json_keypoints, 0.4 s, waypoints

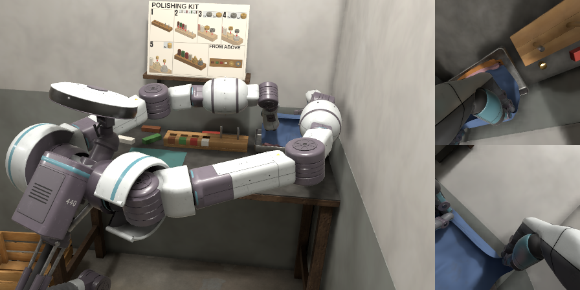R 1105 -356 950, 59 9 -80, 70 44 56, 0, tips 20 50 154, 30 61 154, 6 61 155. L 1018 -187 922, 91 37 -20, 8 33 94, 0, tips 18 -54 152, 33 -62 155, 6 -62 154. Base. Camera -586 -866 1582, 78 46 -43, 52 -85 3
{"right": {"points": [1034.0, -366.8, 1046.3, 1097.9, -360.8, 944.5, 1111.8, -351.9, 955.7], "thumb": [19.8, 49.5, 153.6], "index": [30.3, 60.6, 154.3], "middle": [6.3, 61.1, 154.9]}, "left": {"points": [909.0, -231.4, 946.4, 1018.7, -184.0, 931.5, 1017.2, -190.7, 912.6], "thumb": [18.4, -53.6, 152.4], "index": [33.3, -61.5, 154.7], "middle": [6.3, -62.5, 153.7]}, "base": [0.0, 0.0, 0.000]}

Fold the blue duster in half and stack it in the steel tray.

{"right": {"points": [1028.3, -370.0, 1031.6, 1092.4, -364.0, 929.9, 1106.4, -355.1, 941.1], "thumb": [23.9, 73.4, 144.8], "index": [29.2, 46.1, 148.4], "middle": [6.8, 53.6, 150.9]}, "left": {"points": [905.1, -232.5, 938.7, 1014.7, -185.9, 920.4, 1012.6, -192.8, 901.7], "thumb": [23.6, -73.0, 144.9], "index": [29.1, -46.2, 148.4], "middle": [6.7, -56.7, 151.0]}, "base": [-0.4, -0.2, 0.000]}
